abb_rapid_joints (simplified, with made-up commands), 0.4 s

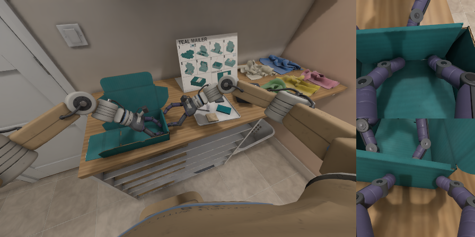R joints 64 35 -65 77 -53 22 120, 475 -82 48, 7 86 -50, 98 2 17, 56, tips 0 -36 146, 0 36 147. L joints 70 14 -69 71 -62 8 138, 437 -34 27, -6 -74 -67, -100 4 4, 31, tips 0 25 147, 0 -22 146. Torso joints 465. Base. Camera 100 -23 481, 63 -18 -76, -28 -96 0
T_ROB_R: MoveAbsJ [64.3,34.8,-65.3,76.9,-53.4,22.4,120.4], v10, fine, tool0;
T_ROB_R: g_MoveTo 55.9;
T_ROB_R: Set_thumb [0.0,-36.1,146.5];
T_ROB_R: Set_index [0.0,36.4,146.8];
T_ROB_L: MoveAbsJ [69.8,14.1,-69.2,70.8,-62.1,8.3,137.7], v10, fine, tool0;
T_ROB_L: g_MoveTo 30.8;
T_ROB_L: Set_thumb [0.0,25.0,146.7];
T_ROB_L: Set_index [0.0,-22.3,145.9];
Set_torso [465.3];
Set_base [0.0,0.0,0.0];

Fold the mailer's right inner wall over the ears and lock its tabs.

T_ROB_R: MoveAbsJ [64.1,34.8,-65.2,77.1,-53.2,22.1,120.6], v10, fine, tool0;
T_ROB_R: g_MoveTo 57.7;
T_ROB_R: Set_thumb [0.0,-37.3,146.8];
T_ROB_R: Set_index [0.0,36.3,146.8];
T_ROB_L: MoveAbsJ [69.9,14.0,-69.1,76.0,-62.1,0.6,143.0], v60, fine, tool0;
T_ROB_L: g_MoveTo 37.0;
T_ROB_L: Set_thumb [0.0,23.7,145.8];
T_ROB_L: Set_index [0.0,-29.7,148.1];
